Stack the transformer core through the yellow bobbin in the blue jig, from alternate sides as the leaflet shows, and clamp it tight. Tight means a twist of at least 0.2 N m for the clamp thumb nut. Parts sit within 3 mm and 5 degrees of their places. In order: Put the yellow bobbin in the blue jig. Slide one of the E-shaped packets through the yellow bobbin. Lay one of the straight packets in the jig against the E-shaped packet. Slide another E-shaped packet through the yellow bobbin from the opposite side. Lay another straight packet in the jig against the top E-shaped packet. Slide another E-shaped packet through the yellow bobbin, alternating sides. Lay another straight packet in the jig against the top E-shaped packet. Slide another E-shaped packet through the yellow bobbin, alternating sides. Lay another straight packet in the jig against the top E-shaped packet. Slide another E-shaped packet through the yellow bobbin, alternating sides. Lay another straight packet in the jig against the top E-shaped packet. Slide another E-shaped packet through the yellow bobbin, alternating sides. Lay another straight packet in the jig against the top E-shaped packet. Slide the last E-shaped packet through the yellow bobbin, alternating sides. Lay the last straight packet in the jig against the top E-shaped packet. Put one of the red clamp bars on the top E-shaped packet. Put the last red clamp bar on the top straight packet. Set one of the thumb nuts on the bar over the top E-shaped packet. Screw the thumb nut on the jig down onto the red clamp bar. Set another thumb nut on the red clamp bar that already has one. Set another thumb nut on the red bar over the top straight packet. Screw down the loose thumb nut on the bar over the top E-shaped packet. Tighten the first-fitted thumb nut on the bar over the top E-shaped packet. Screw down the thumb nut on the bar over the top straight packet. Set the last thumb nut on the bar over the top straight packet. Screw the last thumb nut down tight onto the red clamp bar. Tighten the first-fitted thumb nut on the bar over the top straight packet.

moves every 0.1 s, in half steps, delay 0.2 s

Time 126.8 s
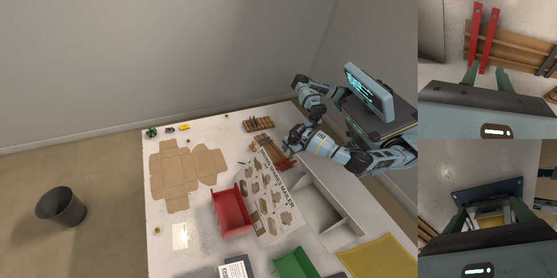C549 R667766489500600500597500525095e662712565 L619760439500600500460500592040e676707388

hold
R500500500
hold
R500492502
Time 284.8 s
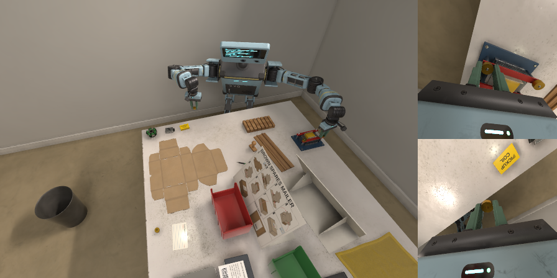C549 R468742538500600500402500519025e429703602 L688760477500600500404499474024e685710553

L500500502500618498500
L502500502500618498500e500498500
L502500502500616498500
L502500502500616498500
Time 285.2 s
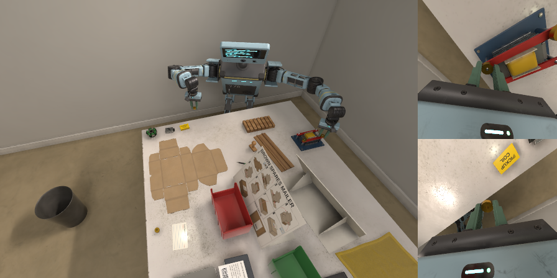C549 R468742538500600500402500519025e429704602 L688760477499600500419500558024e685711553

L502500502500616498500
Re500502500 L502500500500616498500e500498500
L502500500500616498500
L502500500500616498500
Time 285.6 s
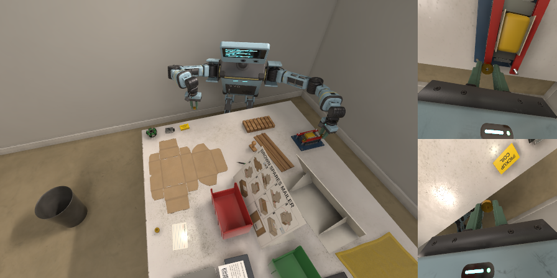C549 R468742538500600500402500519025e429704602 L688760477499600500494500600024e685711553

L502500500500616500500
L502500500500608500500e500498504
L502500500500568500500
hold
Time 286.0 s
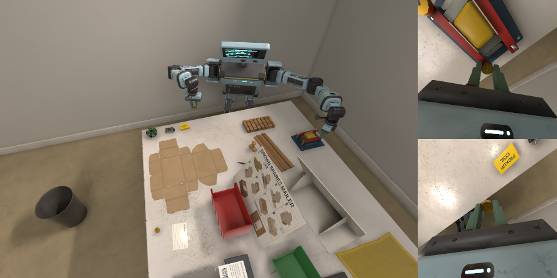C549 R468742538500600500402500519025e429704602 L688760477500600500565500576024e685712553

L500500500500504500500
hold
L500500500500504500500
L500500500500528500500
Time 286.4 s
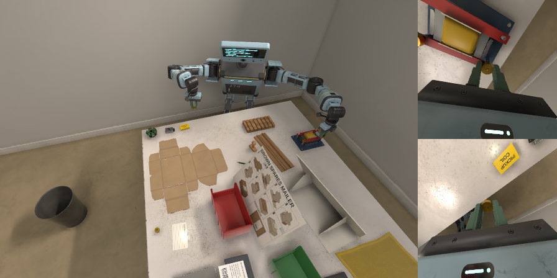C549 R468742538500600500402500519025e429703602 L688760477500600500590500543024e685711553

L500500500500550500500
L500500500500538500500
hold
hold
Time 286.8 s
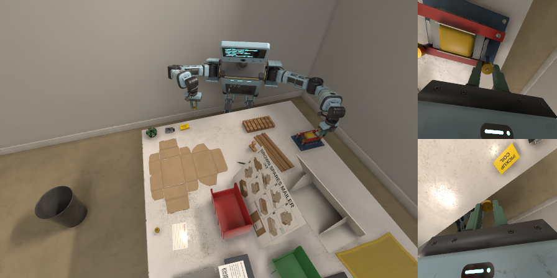C549 R468742538500600500402500519025e429703602 L688760477500600500597500524024e685711553

hold
L500500500500500500510
L500500500500500500507
hold
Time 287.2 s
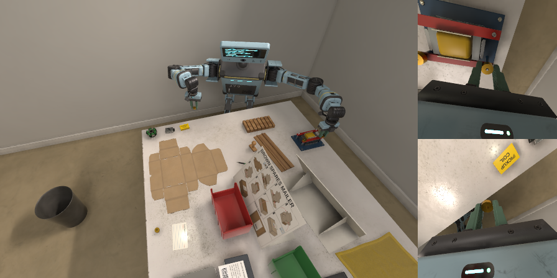C549 R468742538500600500402500519025e429703602 L688760477500600500598500518024e685712553

hold
L500500500500474500500
L500500500500428500500
Re500500502 L500500500500398500500e502494502
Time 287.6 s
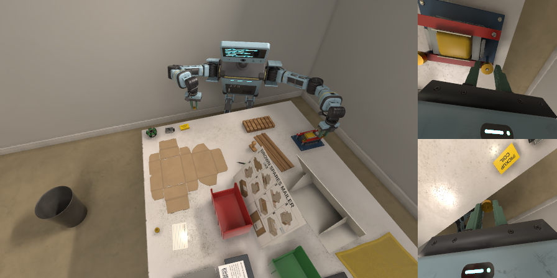C549 R468742538500600500402500519025e429703602 L688760477500600500598500521031e685712553

L502500500500390500500
L500500500500388500500
L500500500500386500500e500498502
L500500500500386500500
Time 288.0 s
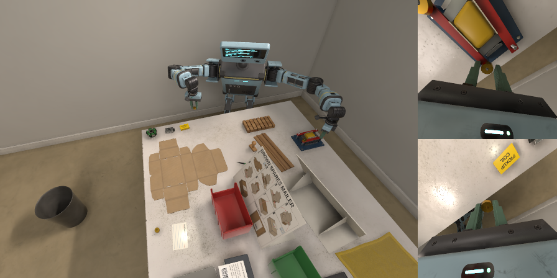C549 R468741538500600500402500519025e429703602 L688760477500600500557500582031e685711553

L500500500500388500500
L500502500500388500500e498496502
L500500500500388500500
L500498500500388500500
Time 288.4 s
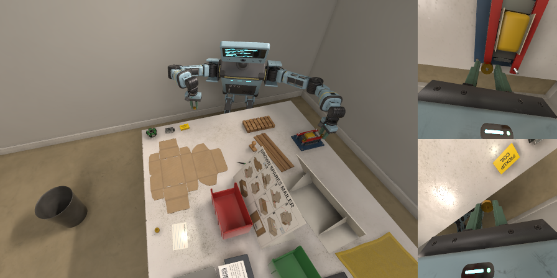C549 R468742538500600500402500519025e429703602 L688760477500600500474500597031e685711553

L500498500500388500500
L500500500500388500500e498494500
L500500500500388500500
L500500500500388500500
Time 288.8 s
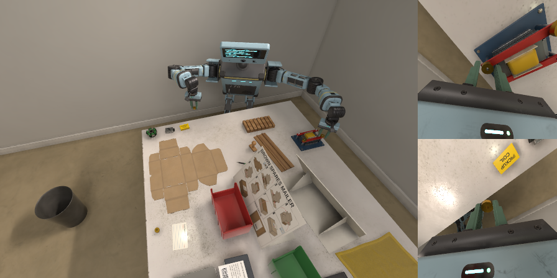C549 R468741538500600500402500519025e429704602 L688760477500600500410500544031e685711553

L500502502500386500500e500496502
L500500500500386500500
L500498500498386502500
L500500500498388500500
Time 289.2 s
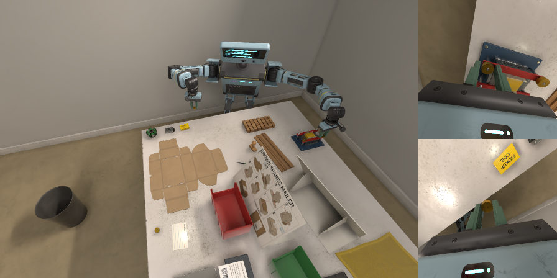C549 R468742538500600500402500519025e429704602 L688760477500600500404500471031e685710553

L500500500500388500500e498494500
L500500500500388502500
L500500500500388500500
L500502500500388500500e498496498
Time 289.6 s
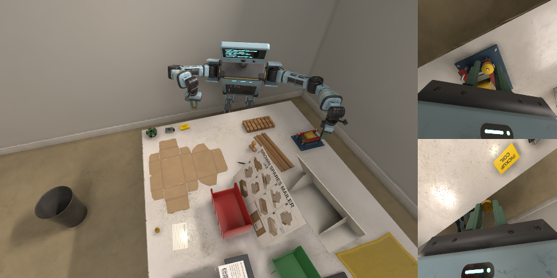C549 R468741538500600500402500519025e429704602 L688760477500600500460500408031e685709553

L500500500498386500500
L500498500498388500500
L500500500500388500500
L500500500500412500468e498494500
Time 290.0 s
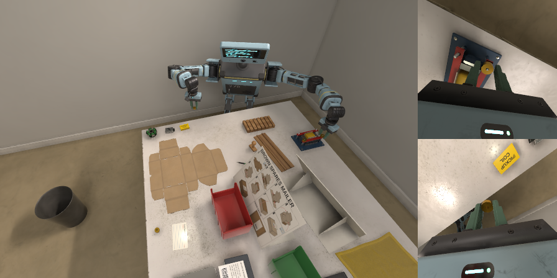C549 R468742538500600500402500519025e429703602 L688760477500600500553500415031e685709553

L500500500500458500500
hold
hold
L500500500500528500500
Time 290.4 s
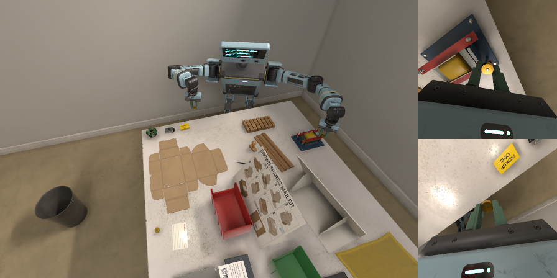C549 R468741538500600500402500519025e429703602 L688760477500600500587500451024e685708553

L500500500500574500500
L500500500500606500500
L500500500500614500500e500498500
L500500500500616500500
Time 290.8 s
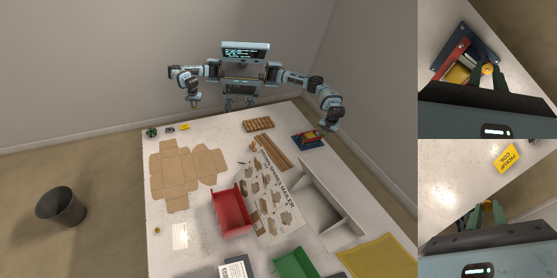C549 R468742538500600500402500519025e429703602 L688760477500600500564500423024e685709553

L500500500500618500500
L500500500502616500500
L500500500502618500500e496502498
L500500500500618500500
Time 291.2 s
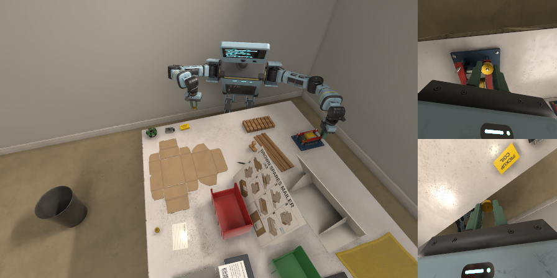C549 R468742538500600500402500519025e429703602 L688760477500600500481500402024e685709553

L500500502500616498500
L500500502500616498500e500496498
L500500502500616498500
L500500502500618498500
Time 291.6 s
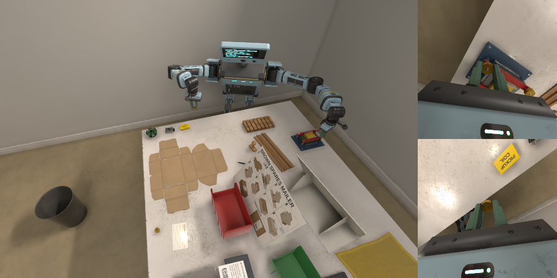C549 R468742538500600500402500519025e429703602 L688760477500600500418500443024e685710553

L500500502502618498500
L500498502502616498500e496498498
L500498502500618498500
L500498502500618498500
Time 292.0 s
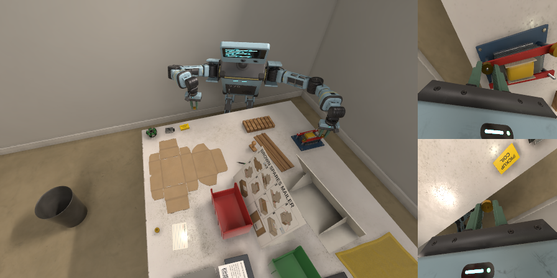C549 R468742538500600500402500519025e429703602 L688760477499600500408500538024e685711553

L502498502500616498500
L502498502500616498500e498494498
L502498500500616498500
L500498500500616498500
